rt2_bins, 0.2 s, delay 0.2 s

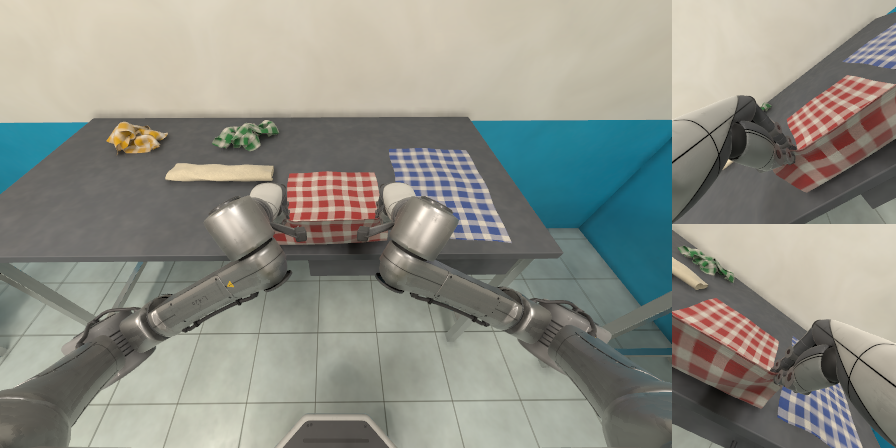R 562 -111 929, 31 1 -95, 95 0 31, 0, tips 19 51 134, 28 57 137, 6 61 134, -11 52 132. L 561 126 929, 31 0 -95, -95 0 -31, 0, tips 18 -47 135, 25 -57 137, 6 -55 136, -11 -51 132. Base. Head 0 48. Camera 135 0 1386, 67 0 -75, 0 -100 0

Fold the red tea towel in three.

0 128 128 128 128 128 128 255 128 128 128 128 128 128 128 128 128 128 128 128 128 128 128 128 128 128 255 128 128 128 128 128 128 128 128 128 128 128 128 128 128 128 128 128
